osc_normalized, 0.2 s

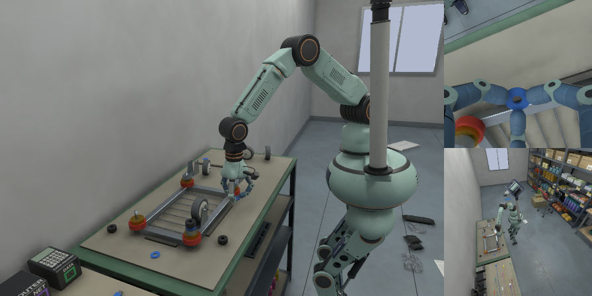R 359 418 83, 0 0 -100, 79 61 0, 22, tips 0 -20 132, 16 9 132, -16 9 133. Base. Camera 18 1272 607, 39 -86 -34, -92 -40 -4

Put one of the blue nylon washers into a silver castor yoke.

[0.124, -0.237, 0.096, 0.000, 0.000, 0.000, 0.90, 0.000, 0.000, 0.000, 0.000, 0.000, 0.000, 0.000, 0.000, 0.000, 0.000, 0.000, 0.000]
